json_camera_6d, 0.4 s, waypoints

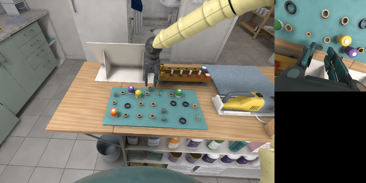R 82 -59 806, 0 70 72, -100 -3 3, 38. Base. Camera 623, 0 -70 -72
{"arm": {"position": [0.082, -0.059, 0.806], "rotation": [-0.043, 0.715, -0.698, -0.999, -0.030, 0.031], "gripper": 0.038}, "base": [0.000, 0.000, 0.000]}

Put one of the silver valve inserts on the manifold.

{"arm": {"position": [0.082, -0.032, 0.834], "rotation": [-0.043, 0.715, -0.698, -0.999, -0.030, 0.031], "gripper": 0.038}, "base": [0.000, 0.000, 0.000]}
